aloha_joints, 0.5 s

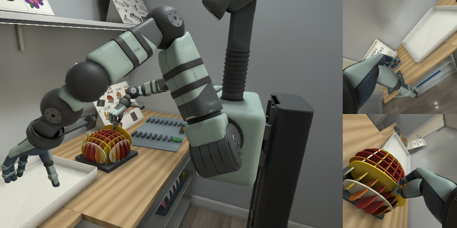R joints 105 32 -2 41 -62 -44 -52, 616 -329 147, 17 7 -98, 34 93 13, 0, tips 13 33 104, 14 44 106, 6 38 52, -8 37 47. L joints 154 -13 -58 122 -55 -10 -15, 440 349 298, 0 0 -100, -100 0 0, 81, tips 13 10 103, 18 -89 104, 3 -89 105, -11 -90 102. Torso joints 731. Base. Camera 49 712 607, 24 -92 -31, -96 -27 4
[2.690, -0.222, -1.007, 2.130, -0.958, -0.169, -0.257, 1.00, 0.013, 0.010, 0.103, 0.018, -0.089, 0.104, 0.003, -0.089, 0.105, -0.011, -0.090, 0.102, 1.831, 0.565, -0.033, 0.714, -1.075, -0.771, -0.913, 0.00, 0.013, 0.033, 0.104, 0.014, 0.044, 0.106, 0.006, 0.038, 0.052, -0.008, 0.037, 0.047, 0.731, 0.000, 0.000, 0.000]

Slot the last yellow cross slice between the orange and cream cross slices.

[2.690, -0.222, -1.007, 2.131, -0.958, -0.169, -0.257, 1.00, 0.013, 0.010, 0.103, 0.018, -0.089, 0.104, 0.003, -0.089, 0.105, -0.011, -0.090, 0.102, 1.801, 0.564, -0.026, 0.705, -1.068, -0.756, -0.929, 0.00, 0.015, 0.042, 0.101, 0.016, 0.035, 0.102, 0.006, 0.038, 0.052, -0.008, 0.037, 0.047, 0.731, 0.000, 0.000, 0.000]
